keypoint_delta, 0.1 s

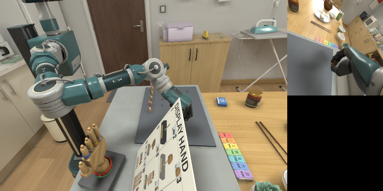R 112 402 436, 2 100 -2, 90 -2 -44, 7, tips 15 35 124, 24 57 125, 7 58 125, -10 42 56, -22 42 51. Base. Camera 513, -5 55 83, 100 9 0

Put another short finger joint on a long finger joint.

R452478487506500497493500504t501508498i499496498m500496498r500499500l500500500 B500500500
